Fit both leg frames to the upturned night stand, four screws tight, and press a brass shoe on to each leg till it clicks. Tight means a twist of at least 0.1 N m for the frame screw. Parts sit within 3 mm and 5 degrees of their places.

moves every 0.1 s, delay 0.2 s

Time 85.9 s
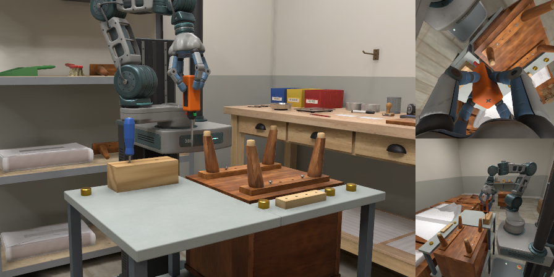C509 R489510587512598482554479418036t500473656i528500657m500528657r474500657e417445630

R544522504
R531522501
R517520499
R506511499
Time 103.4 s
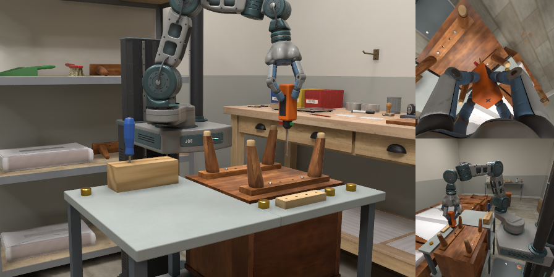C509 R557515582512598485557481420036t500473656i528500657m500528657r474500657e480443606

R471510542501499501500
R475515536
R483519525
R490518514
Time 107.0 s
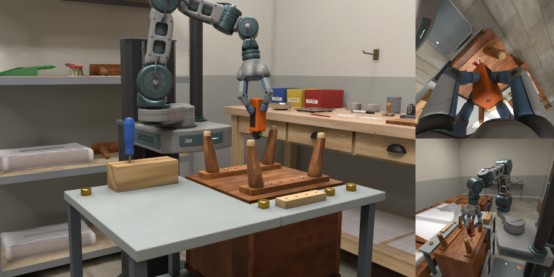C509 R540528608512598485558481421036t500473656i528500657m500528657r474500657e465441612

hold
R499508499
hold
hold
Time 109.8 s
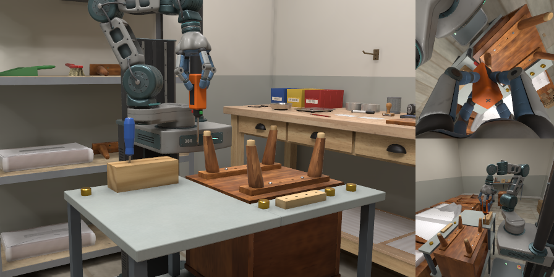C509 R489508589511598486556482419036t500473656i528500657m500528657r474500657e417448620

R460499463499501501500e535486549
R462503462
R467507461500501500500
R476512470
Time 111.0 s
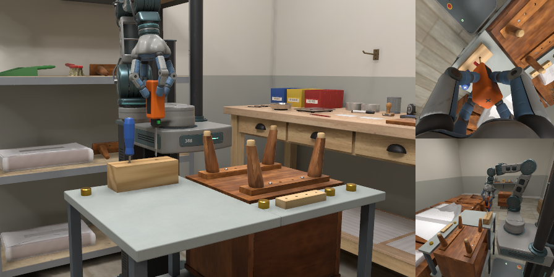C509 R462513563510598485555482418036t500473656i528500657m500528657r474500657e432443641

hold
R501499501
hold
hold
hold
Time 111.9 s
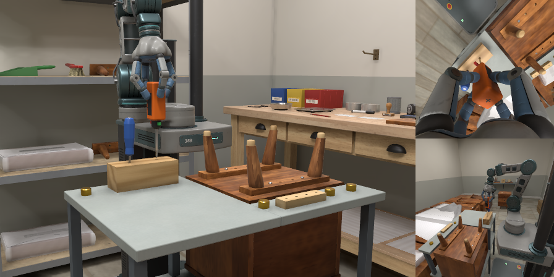C509 R462515563510598485555482418036t500473656i528500657m500528657r474500657e432443641

R500521500
R500521501
R500519501
R500516500
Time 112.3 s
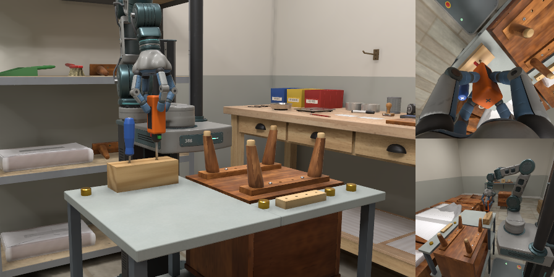C509 R462525563510598485555482418036t500473656i528500657m500528657r474500657e433442639

R500509500
hold
hold
hold
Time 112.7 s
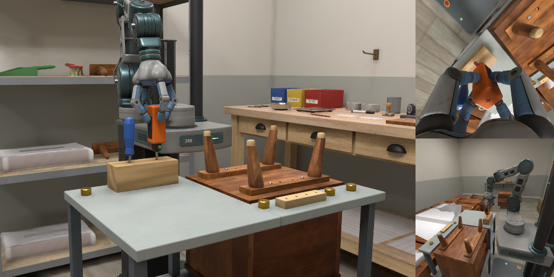C509 R462531563510598485555482418036t500473656i528500657m500528657r474500657e434442637

hold
hold
hold
R500499499
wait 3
R500500500t500516493i476500488m500475488r525500487
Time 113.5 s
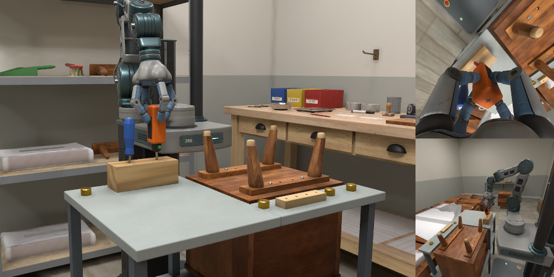C509 R462531563510598485555482418036t500473656i528500657m500528657r474500657e434442636

Rt500500499i499500500m500501500r499500500
R500500500t500498500i502500500m500502500r498500500
R500497501t500496500i504500500m500504500r496500500
R500485501t500492500i508500499m500507499r491500499
R499472500t500491501i508500500m500507500r491500500
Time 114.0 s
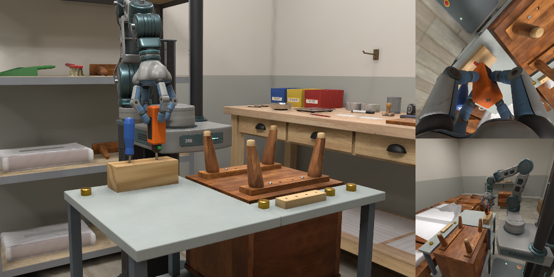C509 R462531563510598485555482418041t500471657i530500657m500531658r471500658e434442636

R498466500t500495501i505500500m500505500r494500500
R496466500499499500500m500502500
R485473500497496500500
R471483499494493500500
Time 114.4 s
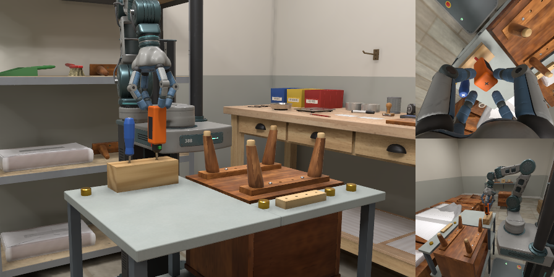C509 R462519563510598485555482418056t500462657i537500657m500537657r463500658e433443640

R462497495490491501500
R460509491487490502500e498501521
R461519487487489505500e499499511
R462526484490488508500
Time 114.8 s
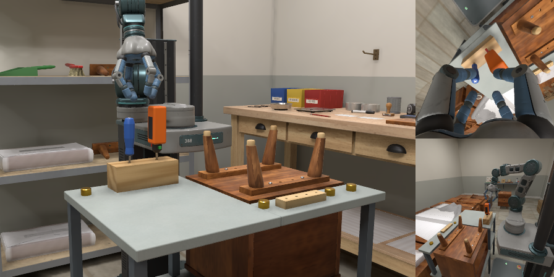C509 R449514561511596475563474427056t500463658i537500657m500537657r463500658e433444647

R466532479495487510500
R469537476499486511500
R473539474501485511500
R477541473502485511500
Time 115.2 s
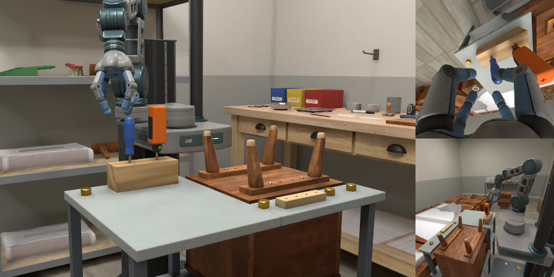C509 R434525554506594467578474443056t500463658i537500657m500537657r463500658e433442646

R481542473505486509500
R484541474508487507500
R488538476511489505500
R491536478514490504500
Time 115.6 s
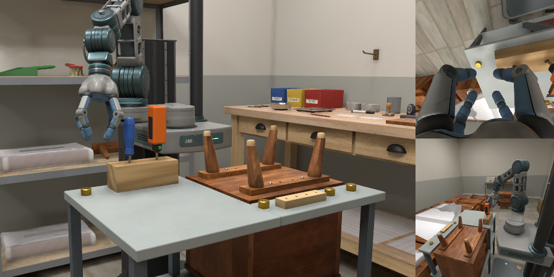C509 R424542544501596473591488460056t500463658i537500657m500537657r463500658e432441625

R494536479515491502500
R495536481513492501500
R496531487509493501500
R498523492505495501500
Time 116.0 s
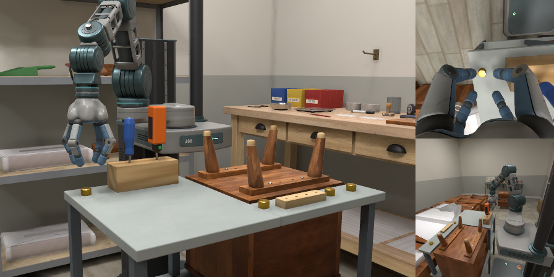C509 R420558535500600493596498473056t500463658i537500657m500537657r463500658e430448599

R500513497
hold
hold
hold
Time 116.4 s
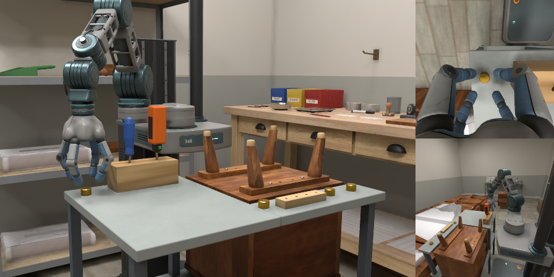C509 R419566532500600500598500479056t500463658i537500657m500537657r463500658e429454586

hold
R500508499t500505500i496500500m500495500r505500500
R500517499
R500520499t500505500m500495500r505500500
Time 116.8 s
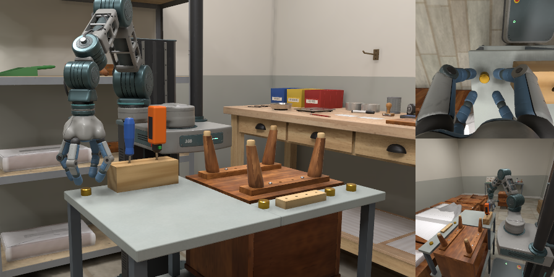C509 R419566532500600500598500479056t500463658i537500657m500537657r463500658e429454586

R500517500t500501500i500500501m500499500r501500500
R500510500t500506498i491500498m500491497r510500497
Rt500501500i498500500m500499500r501500500
Rt500499500
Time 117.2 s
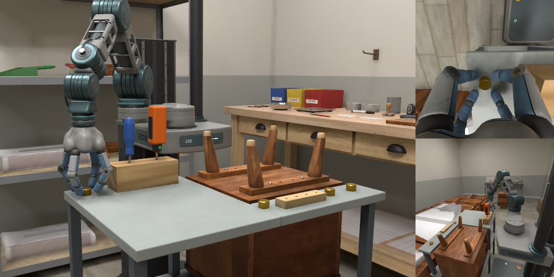C509 R419574532500600500598500478045t500468658i534500657m500532657r468500657e428457582

Ri502500501
hold
Rt500504500i496500500m500496500r504500500
Rr505500500
R500501500t500504500i495500500m500496500r505500500
Rt500504500i496500500m500496500r505500500
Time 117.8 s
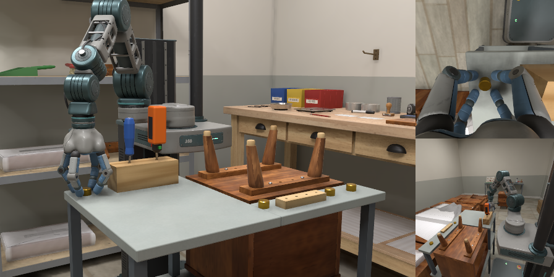C509 R419574532500600500598500478043t500469657i531500657m500531657r470500657e428458582

Rt500504500i496500500m500496500r505500500
Rt500504500i496500500m500496500r505500500
Rt500504500i496500500m500496500r505500500
Rt500504500i496500500m500496500r505500500
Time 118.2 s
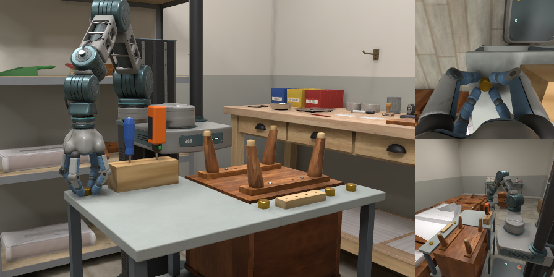C509 R419575532500600500598500478031t500475657i525500657m500525657r476500657e428458582

R500492501t500504500i496500500m500496500r502500500
R500478501499500500500t500501500i499500500m500499500
R501464501496500500500t500511494i482500491m500482491r519500490
R503454502493500501500t500522487i466500478m500466478r535500477e502479537
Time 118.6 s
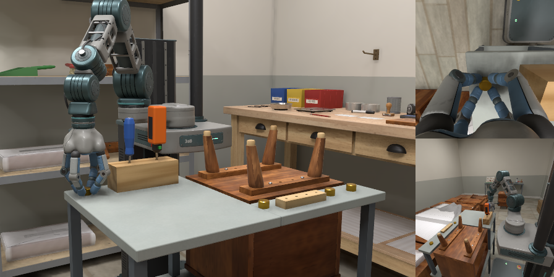C509 R419574532500600500598500478025t500479658i523500658m500522658r479500658e428457582

R504448504490500502500t500529480i456500466m500457466r544500465
R506446506486500502500t500527482
R510448507484500501500i458500467r542500467
R514449510484499501500t500526483
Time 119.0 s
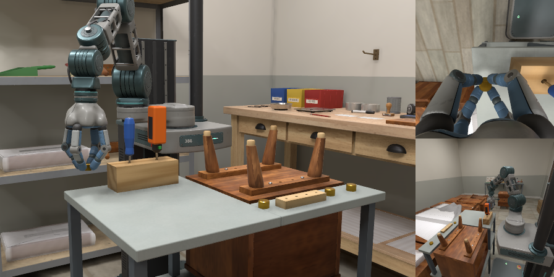C509 R419555533498599490598500478020t500482656i520500657m500520657r482500657e430449597

R517450513486500500500
R521453514489500499500
R526457517493500497500
R531462520498499496500
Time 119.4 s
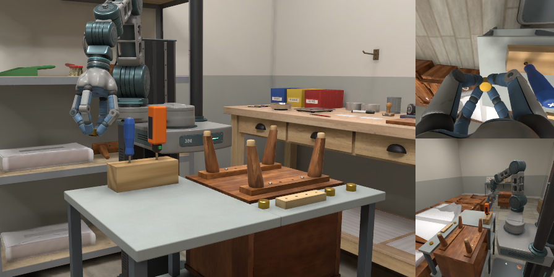C509 R425533536496594468598497479019t500482655i520500657m500520657r482500657e433441622

R535468522501499495500
R540474524502499494500
R542481526502498494500
R544487528503498493500
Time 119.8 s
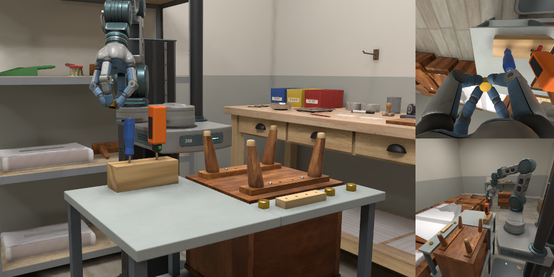C509 R438517544500592461598491480019t500482655i520500657m500520657r482500657e434441639

R546494528504498493500e486505510
R546499528504498493500
R546503529506498494500
R547507528510499495500
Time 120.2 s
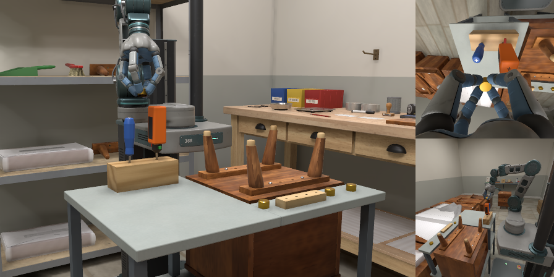C509 R456511555509593464597483482019t500482655i520500657m500520657r482500657e429444647

R547512527513499499500
R546516526515499503500
R544520526515499506500
R543525525515499508500
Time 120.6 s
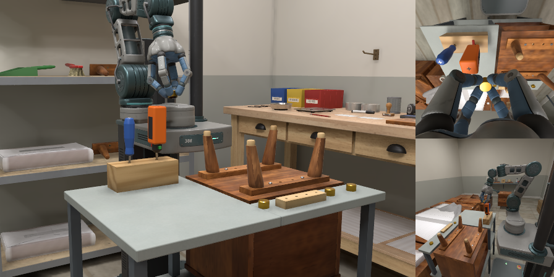C509 R476513566516595474596479481019t500482655i520500657m500520657r482500657e425446642

R538530522512500509500t500525484i458501467r542501467
R531534518509500508500
R521533513506500505500
R511528507503500502500
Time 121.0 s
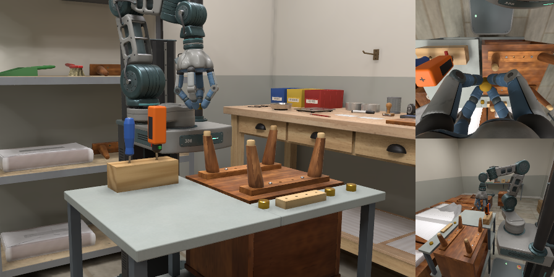C509 R493524577505600494597494478019t500482655i520500657m500520657r482500657e435442624

R504519503
R501508501500500500500
hold
R500500500
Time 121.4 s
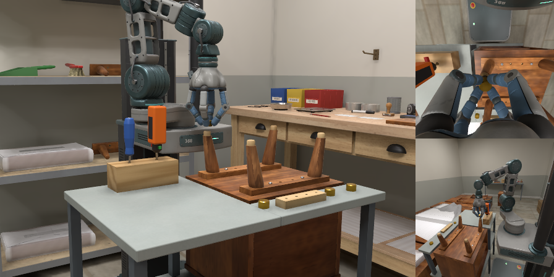C509 R499536581500600500598500478019t500482655i520500657m500520657r482500657e444441617

Ri458501467m500458466r542501467
Ri458501467r542501467
R499504500500499499500i458501467r542501467
R498508500499499498500i458501467r542501467
R497510500i458501467r542501467
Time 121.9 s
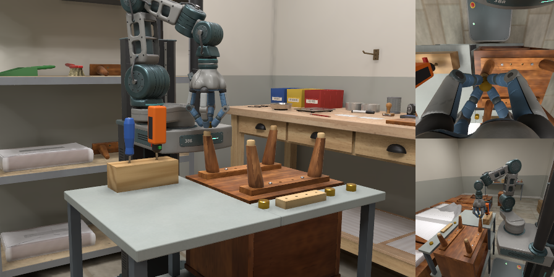C509 R499536581500600500598500478019t500482655i520500657m500520656r482500657e444441617

R499509500i458501467r542501467
R500508500t500525485i458501467r542501467
R500508500i458501467r542501467
R500507500i458501467r542501467
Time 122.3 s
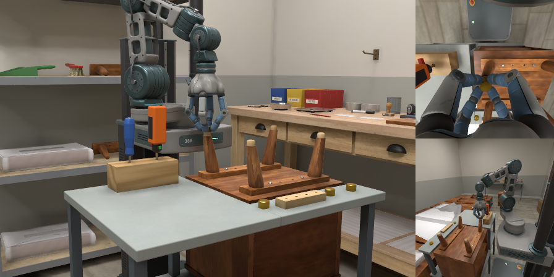C509 R499540581502600499598498479019t500482655i520500657m500520656r482500657e444441617

R500506500i458502466r542502466
R500505500i458502467r542502467
R500506500i458502467r542502466
Ri458502468r542502467
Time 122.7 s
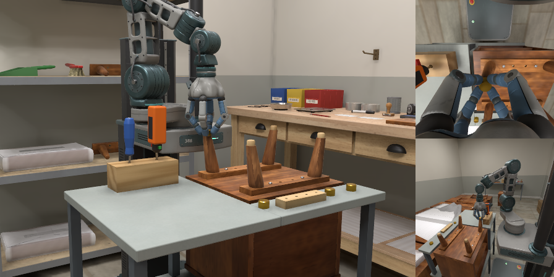C509 R499542581502600499598498479019t500482656i520500656m500520656r482500657e446441616

Ri458502468r542502467
Ri458502467r542502467
Ri458502467r542502467
Ri458502467r542502467
Ri458502467r542502467
Ri458502467r542502467
R500504500i458502467r542502467
R500501500i458502467r542502467
R500499500i458502467r542502467
R500498500i458502467r542502467
Ri458502467r542502467
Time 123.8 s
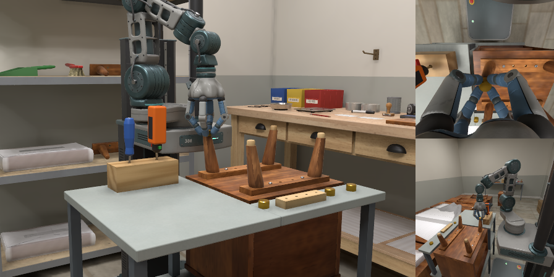C509 R499543581502600499598498479019t500482656i520500656m500520656r482500657e446441616

R500498500i458502467r542502467
Ri458502467r542502467
Ri458502467r542502467
Ri458502467r542502467
Ri458502467r542502467
Rt500525485i458502467r542502467
Rt500519489i466502477m500466477r534502477
R500497500t500507497i487501494m500487494r512501494
R500494500t500499500i501500500m500501500r499500500
R500484500t500497500i503500500m500503500r497500500
R501472498499501499500t500496499i504500499m500504499r496500499
